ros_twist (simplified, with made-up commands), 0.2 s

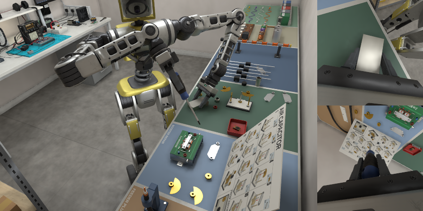R 446 3 350, 63 23 -74, -77 32 -55, 33. L 183 235 23, 5 -61 -79, -100 -10 1, 53. Base. Camera 1045 -276 772, -76 25 -60, 37 93 -7

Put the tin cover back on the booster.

right_twist: {linear: {x: 0.000, y: 0.000, z: 0.000}, angular: {x: 0.00, y: 0.00, z: 0.00}}
right_gripper: {position: 0.024}
left_twist: {linear: {x: 0.002, y: -0.001, z: 0.022}, angular: {x: 0.00, y: 0.00, z: 0.00}}
left_gripper: {position: 0.043}
cmd_vel: {linear: {x: 0.000, y: 0.000}, angular: {z: 0.00}}
